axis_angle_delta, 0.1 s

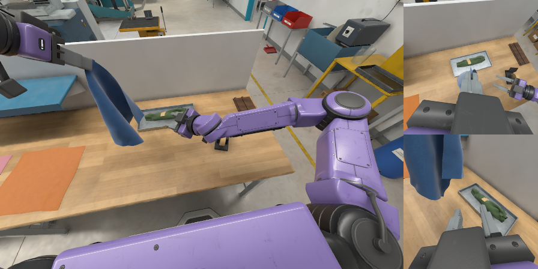R 494 43 207, 64 62 -45, 77 -55 33, 40. L 514 223 445, 63 -31 -71, -44 -90 0, 3. Base. Head -10 55. Camera 121 -13 622, 56 -10 -82, -17 -98 0

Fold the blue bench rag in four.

right position: -0.5 1.7 0.6; rotation: 1.00 0.00 0.00 8.6
left position: 0.5 0.3 0.0; rotation: 0.05 -0.01 1.00 9.0; gripper: 0.5
base: 0.0 0.0 0.0
